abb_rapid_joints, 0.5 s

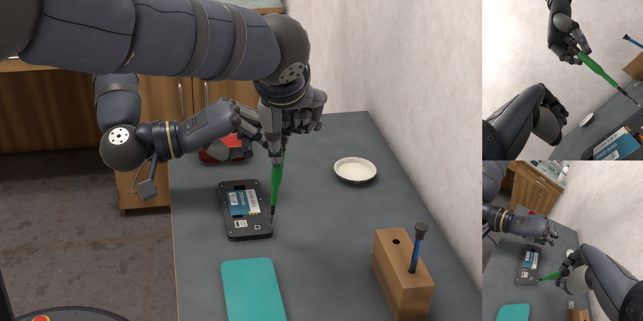R joints 72 48 -99 92 105 -39 -49, 509 -154 1026, 1 0 -100, 21 98 0, 2, tips 16 36 125, 16 62 125, 7 45 63, -10 43 56, -21 40 52. L joints 21 -2 -84 60 -76 -89 106, 490 -36 961, 83 26 -49, -51 2 -86, 0, tips 21 -44 81, 17 -48 124, 6 -44 74, -10 -40 66, -23 -38 60. Torso joints 920. Base. Camera 509 -868 1489, -6 83 -56, 100 7 -1
T_ROB_R: MoveAbsJ [71.6,47.7,-99.2,91.5,104.9,-38.5,-48.6], vmax, fine, tool0;
T_ROB_R: g_MoveTo 2.2;
T_ROB_R: Set_thumb [15.6,35.9,124.5];
T_ROB_R: Set_index [15.7,61.6,124.7];
T_ROB_R: Set_middle [6.7,44.7,63.1];
T_ROB_R: Set_ring [-9.8,43.1,56.4];
T_ROB_R: Set_little [-20.9,39.8,52.0];
T_ROB_L: MoveAbsJ [20.6,-2.0,-83.9,59.9,-76.1,-88.6,105.9], vmax, fine, tool0;
T_ROB_L: g_MoveTo 0.0;
T_ROB_L: Set_thumb [21.1,-44.0,80.6];
T_ROB_L: Set_index [17.2,-47.9,124.4];
T_ROB_L: Set_middle [6.1,-43.7,74.1];
T_ROB_L: Set_ring [-10.2,-40.4,66.4];
T_ROB_L: Set_little [-22.6,-38.3,60.1];
Set_torso [920.3];
Set_base [0.0,0.0,0.0];

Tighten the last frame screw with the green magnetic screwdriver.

T_ROB_R: MoveAbsJ [72.0,43.0,-98.3,80.3,115.2,-46.2,-49.7], vmax, fine, tool0;
T_ROB_R: g_MoveTo 0.0;
T_ROB_R: Set_thumb [16.4,45.1,121.2];
T_ROB_R: Set_index [17.3,52.5,122.1];
T_ROB_R: Set_middle [6.7,44.8,63.1];
T_ROB_R: Set_ring [-10.0,42.4,55.7];
T_ROB_R: Set_little [-20.3,39.7,52.4];
T_ROB_L: MoveAbsJ [20.6,-2.0,-83.9,60.0,-76.1,-88.6,105.8], vmax, fine, tool0;
T_ROB_L: Set_thumb [21.1,-43.9,80.6];
T_ROB_L: Set_index [16.8,-47.8,125.0];
T_ROB_L: Set_middle [5.9,-43.9,74.8];
T_ROB_L: Set_ring [-9.9,-40.3,66.1];
T_ROB_L: Set_little [-22.6,-38.4,60.0];
Set_base [0.2,-0.1,0.0];
